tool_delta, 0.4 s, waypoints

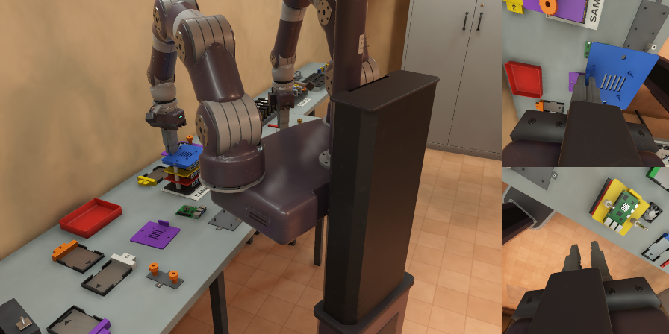R 87 535 1292, 0 100 0, -21 0 98, 21. L -256 531 1132, 0 100 0, 89 0 -45, 5. Base. Camera 1604, -2 47 88, 100 4 0

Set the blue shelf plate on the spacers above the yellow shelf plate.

R496502501500501500500 L504502499500499500495 B507416498
